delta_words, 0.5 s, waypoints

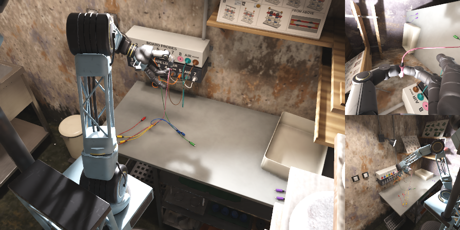R -19 769 1038, 90 41 -17, -39 91 17, 4, tips 0 -16 157, 30 95 176, 0 11 160, -30 94 176. Base. Camera 1239, -1 72 70, 100 2 0

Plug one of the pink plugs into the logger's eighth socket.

R up 94 near 1 tipright 1 close 4t500517488i500500500m500471479
